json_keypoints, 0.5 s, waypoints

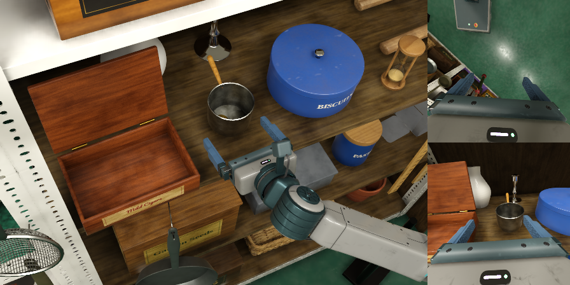R 610 -556 99, 70 -67 -26, -69 -72 0, 110. L 450 378 281, 0 0 -100, 0 100 0, 110. Camera 505 -39 905, 15 -51 -85, -94 -35 5
{"right": {"points": [526.1, -475.7, 130.1, 654.7, -508.9, 98.8, 564.8, -602.8, 99.1]}, "left": {"points": [450.2, 377.9, 401.0, 450.2, 442.9, 281.0, 450.2, 312.9, 281.1]}}

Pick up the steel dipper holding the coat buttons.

{"right": {"points": [500.5, -496.7, 106.2, 629.4, -529.9, 75.7, 539.7, -624.1, 76.7]}, "left": {"points": [450.9, 378.1, 400.7, 450.9, 443.1, 280.7, 450.9, 313.1, 280.7]}}
